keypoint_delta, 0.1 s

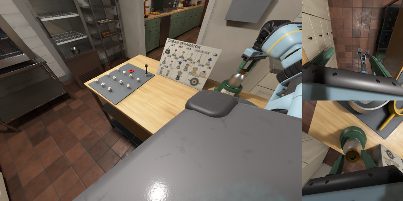R 569 332 555, 1 100 0, -99 1 -16, 53. L -568 218 -41, 0 100 0, 77 0 64, 110. Base. Head -40 48. Camera 1378, 0 74 67, 100 0 0

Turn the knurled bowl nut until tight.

R500501499487500531513500469 L500500500 B500500500
